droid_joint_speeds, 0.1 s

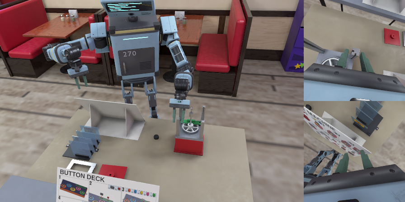R joints 75 79 -50 124 89 -94 19, 373 -373 347, 15 7 -99, 42 -91 0, 36. L joints 62 13 -31 69 31 -69 2, 693 160 234, 60 -23 -76, -36 -93 -1, 36. Torso joints 500. Base. Camera 1632 -95 1074, -81 10 -58, 15 99 -5

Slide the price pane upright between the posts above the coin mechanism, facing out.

[0.00, 0.01, 0.00, 0.01, 0.00, 0.00, 0.00, 0.67, -0.06, 0.07, 0.02, 0.26, 0.00, -0.16, 0.08, 0.68, 0.000, 0.000, 0.000, 0.00]
